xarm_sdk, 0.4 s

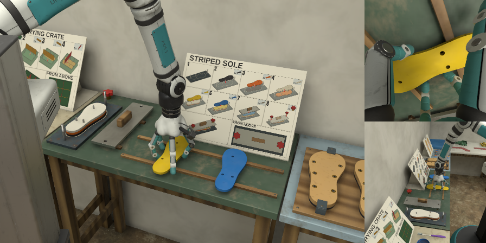R 385 -374 19, 0 0 -100, 25 97 0, 75, tips 0 -45 147, 110 -36 132, 27 37 147, -27 37 147, -113 -36 129. Base. Camera -644 -378 767, 85 -3 -52, -2 -100 1
arm.set_servo_cartesian([384.8, -373.8, 19.3, 179.9, -0.1, 165.3])
arm.set_gripper_position(402)
arm.move_thumb(0.0, -44.8, 146.7)
arm.move_index(110.1, -35.6, 131.8)
arm.move_middle(26.7, 37.1, 146.9)
arm.move_ring(-26.7, 37.0, 146.9)
arm.move_little(-112.8, -36.4, 129.0)
base.move(0.0, 0.0, 0.0)

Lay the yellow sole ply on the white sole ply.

arm.set_servo_cartesian([384.8, -373.8, 19.2, 179.9, -0.1, 165.3])
arm.set_gripper_position(355)
arm.move_thumb(0.0, -40.2, 145.9)
arm.move_index(110.2, -35.6, 130.7)
arm.move_middle(24.7, 33.9, 146.1)
arm.move_ring(-23.5, 33.1, 146.0)
arm.move_little(-108.8, -35.4, 133.0)
